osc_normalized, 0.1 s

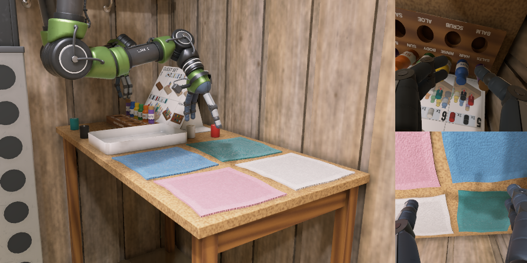R 399 -280 948, 17 0 -98, 0 100 0, 126, tips 0 -75 146, 12 74 147, -12 74 147. L 450 421 943, 6 -4 -100, -7 100 -5, 39, tips 0 29 146, 12 -28 147, -12 -27 147. Base. Camera -261 -1185 1167, 56 80 -22, 82 -58 1

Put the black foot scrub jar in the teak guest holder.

[0.000, 0.000, 0.000, 0.000, 0.000, 0.000, -1.00, 0.000, 0.000, 0.000, 0.000, 0.000, 0.000, 0.000, 0.000, 0.000, -0.076, -0.098, -0.016, 0.001, 0.023, 0.001, 0.29, 0.000, 0.007, 0.000, 0.000, 0.000, 0.000, 0.000, -0.012, 0.000, 0.000, 0.000, 0.000]
